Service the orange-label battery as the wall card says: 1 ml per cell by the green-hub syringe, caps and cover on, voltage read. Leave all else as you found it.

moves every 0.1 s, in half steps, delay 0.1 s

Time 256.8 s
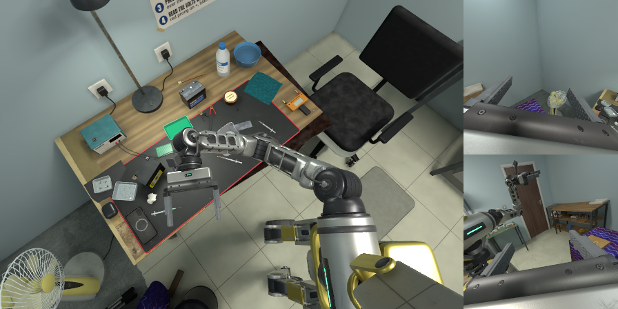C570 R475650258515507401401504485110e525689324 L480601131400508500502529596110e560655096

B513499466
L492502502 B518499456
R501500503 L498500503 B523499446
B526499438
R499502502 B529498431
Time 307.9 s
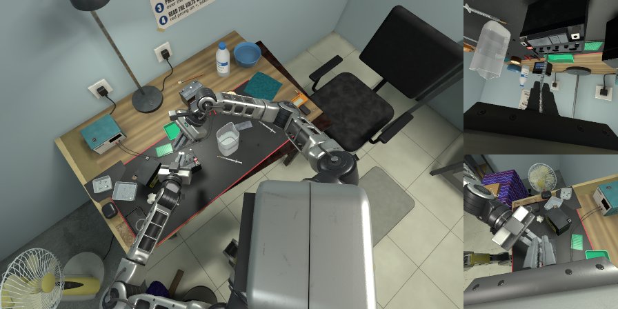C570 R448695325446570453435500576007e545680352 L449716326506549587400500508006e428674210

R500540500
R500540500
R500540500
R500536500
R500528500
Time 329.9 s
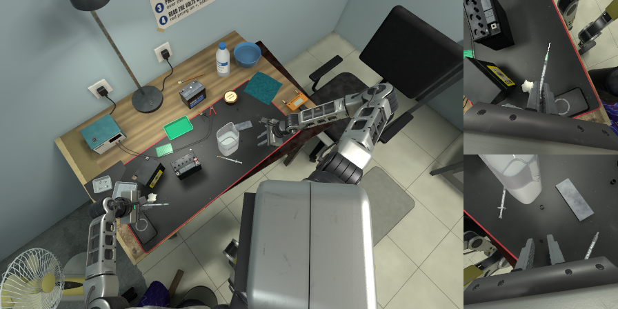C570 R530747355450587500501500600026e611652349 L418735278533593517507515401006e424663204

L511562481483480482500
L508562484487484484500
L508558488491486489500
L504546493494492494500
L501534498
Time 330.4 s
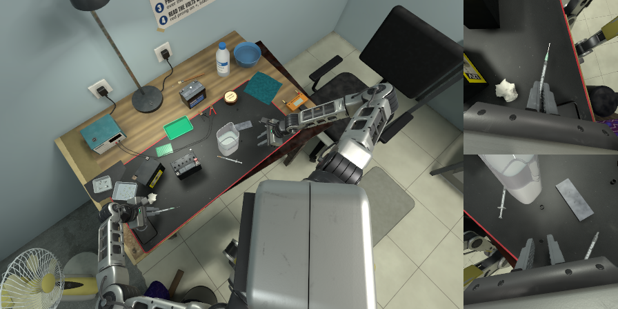C570 R530747355450587500501500600026e611652349 L420751274544589512525501403006e427672209

L500520500
L498510499500500500516
hold
hold
L502500501
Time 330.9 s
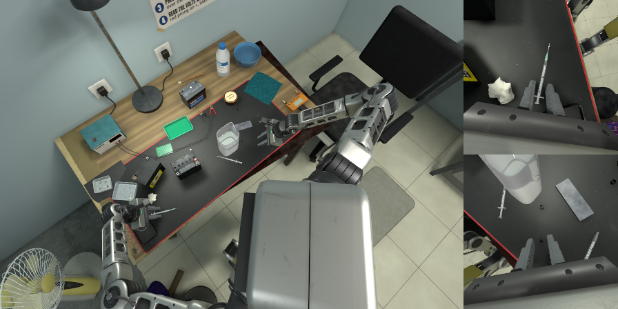C570 R530747355450587500501500600026e611652349 L420755274545589512525500403022e428674211

hold
L500500500
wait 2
L497488501
L494476498
L489466498
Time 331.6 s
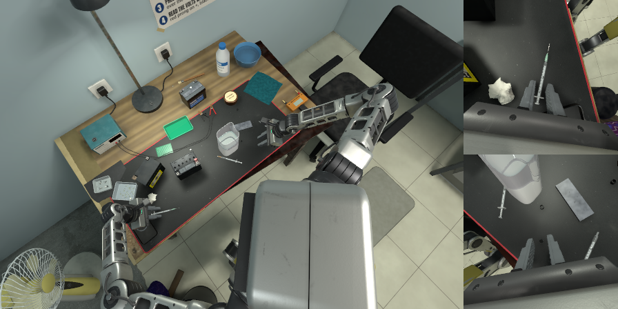C570 R530747355450587500501500600026e611652349 L420754274545589512525500403022e428674211

L489464498
L492466497
L494472498
L497484498
hold
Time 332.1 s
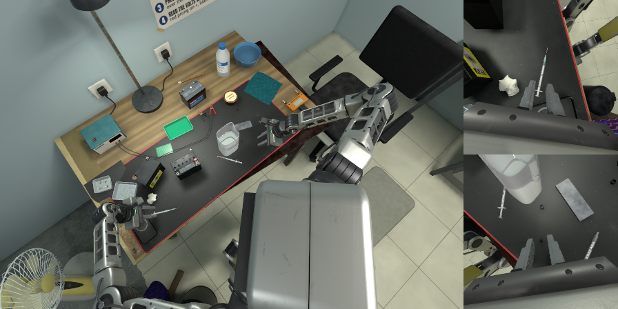C570 R530747355450587500501500600026e611652349 L418745273545589512525500403022e426670208

hold
hold
R497506501500500500496
R496512499
R494518498
R492524497
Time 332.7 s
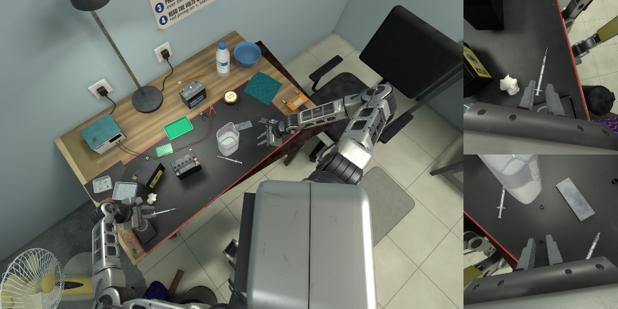C570 R529748355450587500500500600022e611654349 L418744273545589512525500403022e426669208

R492526497
R494522498
R496518499500500500497
R499514502
R500508500
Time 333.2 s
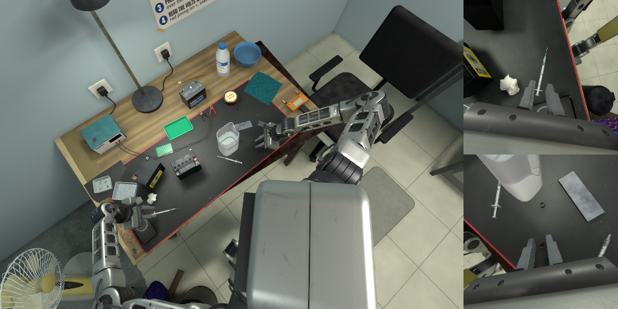C570 R528755354450587500500500600019e610661348 L418745273545589512525500403022e426669208

R500508500
hold
hold
R500502500
R502498501500500500497
hold
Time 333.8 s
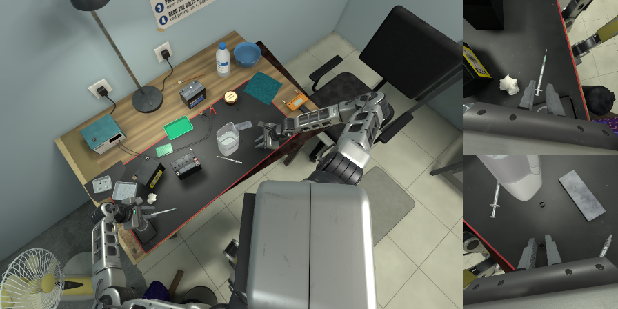C570 R528755355450587500500500600019e610661348 L418745273545589512525500403022e426670208

R500498500500500500497
hold
R498498499500500500497
hold
R500500500500500500497
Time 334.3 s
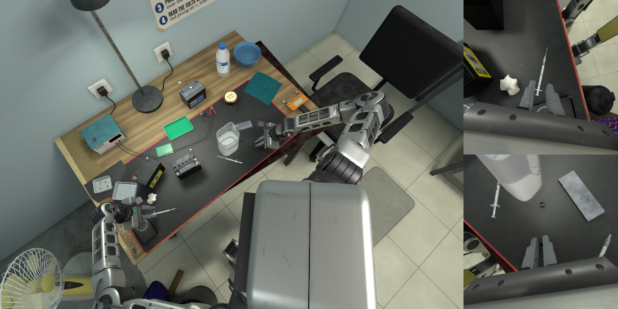C570 R528755355450587500500500600010e610661348 L418744273545589512525500403022e426669208

hold
hold
hold
R500488500 L502492501501498498500
R500470500499500502500 L505480503502498497500
R500448500495500504500 L512468508507500493500
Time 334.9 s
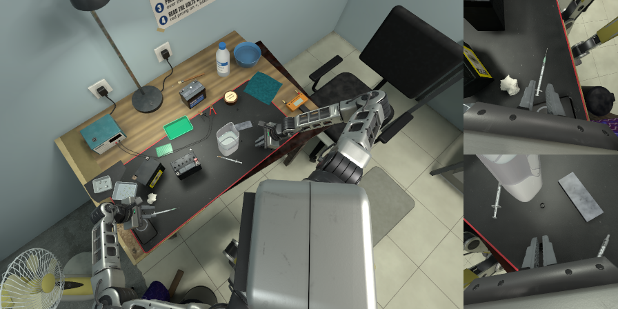C570 R528753355450587500500500600009e611660349 L418743273545588512526500403022e426669208

R500432500491500506500 L518462512512500489500
R501430498487502508500 L523466516515500486500
R501432498483502510500 L527470518516498484500
R500436500482502512500 L527472518517498482500
R497436501481502514500e513456487 L528474516517500482500
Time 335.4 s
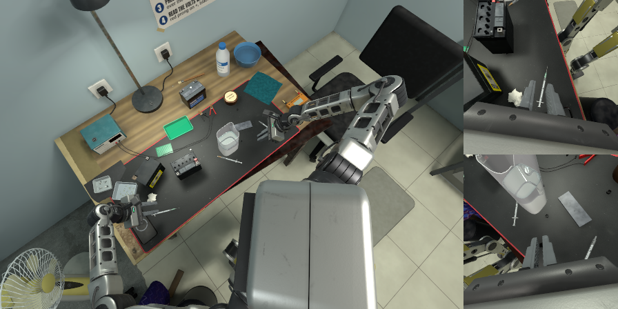C570 R528737354445583493501509600009e612643349 L423735277554581522527508404022e426669204

R498438499480502515500e521474480 L528476516517500482500
R498434499479502517500e519478479 L528472519520500482500
R498422499473502518500e519472479 L531468521522498478500e502508489
R497410498469502520500 L535462524526498476500
R495408497470502523500 L538460523526500476500
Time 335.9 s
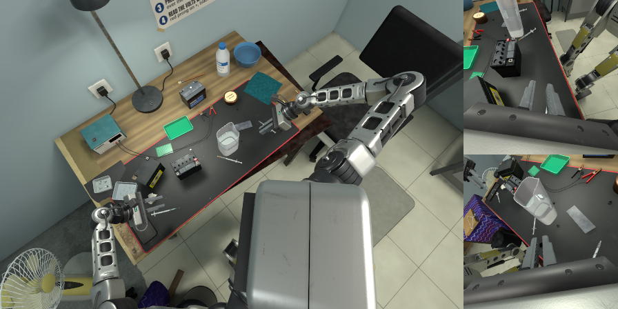C570 R528718354434572479501529596009e617634345 L431727282567566536530520407022e426671201

R492414494470502523500 L539462524526500476500
R477430487468504522500 L539460524527498475500
R461450476469504520500 L538460523527498475500
R442474461471502521500 L536460522525500474500
R430490453470502523500 L538458523525500474500
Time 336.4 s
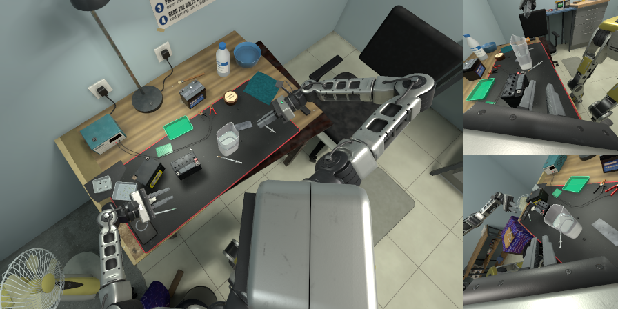C570 R522697350419546463494557582009e619632341 L442715289579535550538536415022e429676199

R424498449468504522500 L535458524527498475500
R423498446469504520500 L536458522527498475500
R423498446471502521500 L534460521526500476500
R424496449471502521500 L534460521526500476500
R424492449469504520500 L534458521527498475500
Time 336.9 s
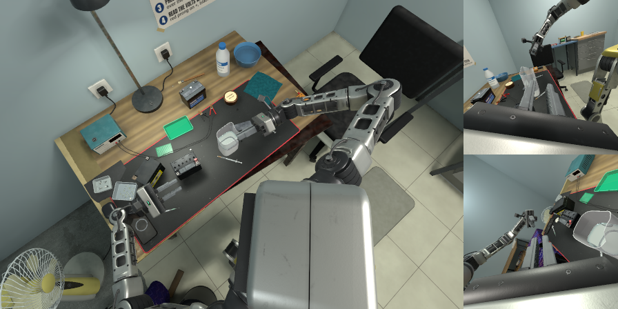C570 R501696336412516455482575563009e611647350 L452704295583503556548546426022e433684200

R425486450471504521500 L535458519525498474500
R425478450471504521500 L534458518525500474500e519528518
R427474451471504521500 L533460520526500476500
R435476454473504518500 L533462522526498476500
R445478463477502516500 L535466524523498477500
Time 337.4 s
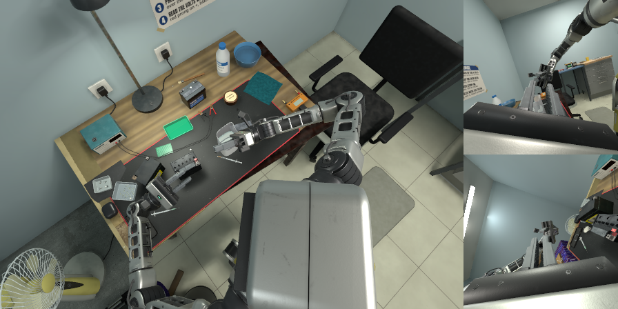C570 R481691322410486458468585541009e597668354 L461693301579470553560550438022e439692204

R462484474483502510500 L535472526517500482500
R475490483490502508500e476526496 L533480530512500489500
Re487510498 L527490528
R497498498 L519498522502500497500
L509500511
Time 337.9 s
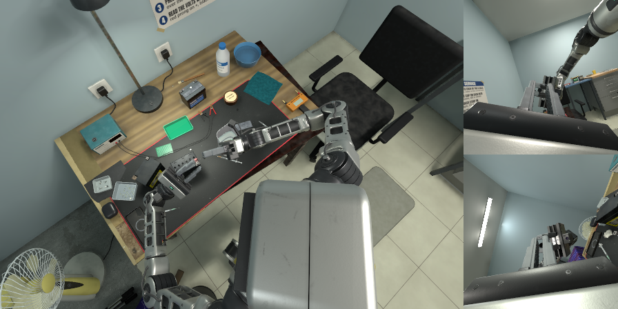C570 R473688316411475461461587532009e589679352 L469687307575455549566550444022e445698212

R500500500
hold
hold
L503500502
L507500504
L512500508
